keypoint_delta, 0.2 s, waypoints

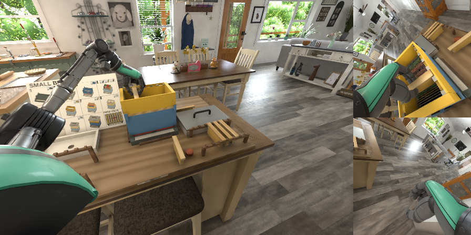R 527 147 -2, 0 100 0, 52 0 85, 34, tips 15 22 124, 21 72 125, 4 72 125, -13 72 122, -27 74 109. L -200 267 617, -7 99 15, -94 -1 -35, 18, tips 15 -30 124, 24 -62 126, 6 -63 125, -10 -43 56, -22 -42 51. Base. Head 31 32. Camera 1417, -1 56 83, 100 2 0

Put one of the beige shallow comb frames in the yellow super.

R500499500502501504497501497t500500500m500500500r500499500l500500500 L500499500494501498506501501t500502500i500496500m500496500r500501500l501500500 B500500500 E499500
